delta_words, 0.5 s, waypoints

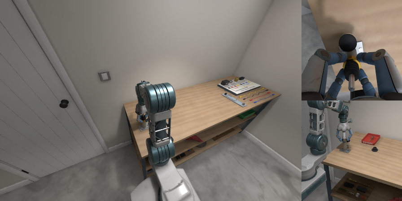R -56 602 527, 0 100 0, 84 0 -55, 37, tips 0 -28 157, 29 0 158, 0 28 157, -28 0 157. Base. Camera 1573, 0 62 78, 100 0 0

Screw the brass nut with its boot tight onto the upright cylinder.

R near 1 tipaway 0 open 11t500494501i504500500m500506500r494500500 B500500500
